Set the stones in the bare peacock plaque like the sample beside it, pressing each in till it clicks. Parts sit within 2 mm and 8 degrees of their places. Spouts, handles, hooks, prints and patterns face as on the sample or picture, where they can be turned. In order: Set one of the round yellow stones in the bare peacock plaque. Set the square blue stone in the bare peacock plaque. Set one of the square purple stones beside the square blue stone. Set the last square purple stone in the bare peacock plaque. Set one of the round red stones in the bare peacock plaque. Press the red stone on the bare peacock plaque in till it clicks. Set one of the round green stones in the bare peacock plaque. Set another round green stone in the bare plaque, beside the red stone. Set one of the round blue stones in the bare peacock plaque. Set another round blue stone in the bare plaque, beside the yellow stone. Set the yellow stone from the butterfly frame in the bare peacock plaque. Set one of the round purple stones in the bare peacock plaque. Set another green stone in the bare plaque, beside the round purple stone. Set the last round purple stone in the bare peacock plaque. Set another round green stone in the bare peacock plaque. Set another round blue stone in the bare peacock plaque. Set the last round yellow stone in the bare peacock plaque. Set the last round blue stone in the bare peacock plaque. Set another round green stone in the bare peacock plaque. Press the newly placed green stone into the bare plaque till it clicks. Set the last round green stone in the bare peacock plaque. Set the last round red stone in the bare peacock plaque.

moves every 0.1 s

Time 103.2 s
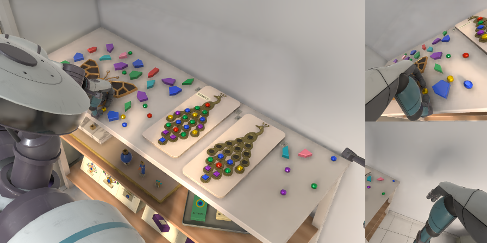C544 R614704395500600499577500563119t521486652i530630654m506630655e563628269 L427769550500600500461500408014t524466633i526418635m509446593e320655502

hold
L499498500t500499500i500501500
L499496500t500495500i500505500
L500495500
Li501505500
Li501505500
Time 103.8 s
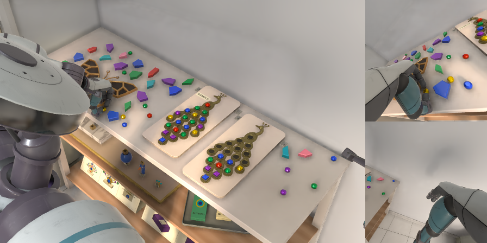C544 R614704395500600499577500563119t521486652i530630654m506630655e562628269 L427767550500600500461500408007t524462633i526422635m509446593e320654502

Lt500499500
L500501501t500498500i500505500
Lt500497500i500505500
L500501500t500496500
Lt501500500i500501500
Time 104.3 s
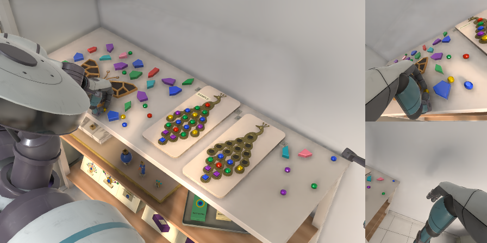C544 R614704395500600499577500563119t521486652i530630654m506630655e562628269 L427768551500600500461500408002t524460634i527428636m509446593e320654502

Lt501498499i501502499m500500499
Lt501496498i501504498m500500496
Lt501495497i501505497
Lm500500496
L500499500t501493497i501506497m500500496
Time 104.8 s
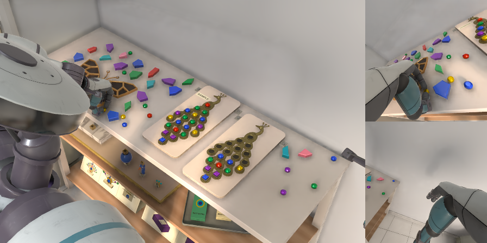C544 R614704395500600499577500563119t521486652i530630654m506630655e563628269 L427768550500600500461500408003t524460633i527429635m509446589e320654502

L500496500m500500496
L501489500m500500496
L502482499
L506479496m500500496
L514481492500501500500
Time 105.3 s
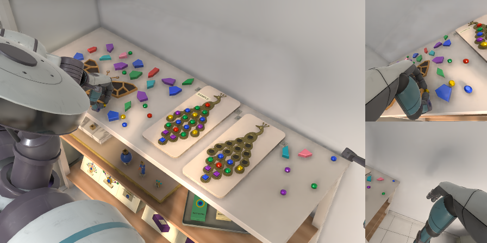C544 R614704395500600499577500563119t521486652i530630654m506630655e563628269 L428761550500600500461500408002t524460633i527429635m509446583e319651501

L524486487m500500496
L534492482500502500500
L542497477500503500500t500493498m500499498
L545499476500503501500
L546500474500503501500
